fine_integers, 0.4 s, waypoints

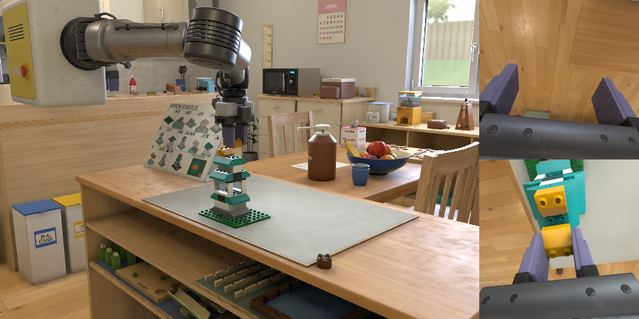R 340 -377 221, 0 0 -100, 100 6 0, 30. L 372 526 334, 0 0 -100, 0 -100 0, 94. Base. Camera -397 -1330 413, 61 77 -20, 78 -62 -1
34015,-37658,22070,-21528,-22857,61,3041,37246,52551,33383,-31415,-1,-16,9400,0,0,0

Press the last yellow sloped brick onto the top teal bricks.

34012,-37664,21379,-21533,-22857,60,1841,37235,52533,33363,-31414,0,-8,9400,4,-8,-1
